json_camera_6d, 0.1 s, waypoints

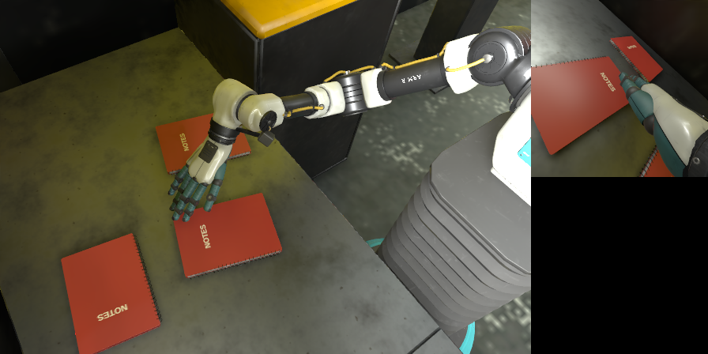R -112 37 930, 4 62 78, -66 60 -44, 30, tips 55 104 74, 27 143 97, 4 154 102, -18 142 101, -40 123 85. Camera 1730, 4 -55 -83
{"arm": {"position": [-0.112, 0.037, 0.930], "rotation": [0.749, 0.500, -0.434, -0.661, 0.605, -0.444], "gripper": 0.030, "thumb": [0.055, 0.104, 0.074], "index": [0.027, 0.143, 0.097], "middle": [0.004, 0.154, 0.102], "ring": [-0.018, 0.142, 0.101], "little": [-0.040, 0.123, 0.085]}}

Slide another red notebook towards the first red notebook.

{"arm": {"position": [-0.114, 0.035, 0.933], "rotation": [0.627, 0.622, -0.470, -0.779, 0.508, -0.367], "gripper": 0.029, "thumb": [0.056, 0.104, 0.075], "index": [0.027, 0.143, 0.098], "middle": [0.004, 0.154, 0.102], "ring": [-0.018, 0.145, 0.097], "little": [-0.040, 0.123, 0.085]}}
